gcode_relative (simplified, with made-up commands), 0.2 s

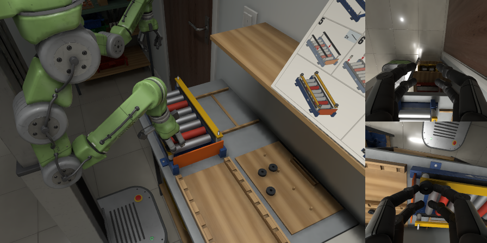R 301 -162 117, 23 4 -97, -17 98 0, 24, tips 18 -20 147, 18 20 147, -18 11 144, -18 -11 144. L 433 493 151, 0 0 -100, 100 0 0, 39, tips 18 28 146, 18 -28 147, -18 -28 147, -18 27 147. Base. Camera 118 -758 799, 25 69 -68, 92 -39 -5

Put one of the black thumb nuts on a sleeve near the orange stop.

T1 G91 G1 X-0.1 Y0.1 Z-0.3 A0.0 B0.0 C0.0 S26.7
T1 M100 (thumb) 0.0 -8.3 1.7
T1 M100 (index) 0.0 11.5 3.4
T1 M100 (middle) 0.0 1.1 -0.1
T1 M100 (ring) 0.0 -1.5 0.1
T2 G91 G1 X0.0 Y0.0 Z0.0 A0.0 B0.0 C0.0 S39.6
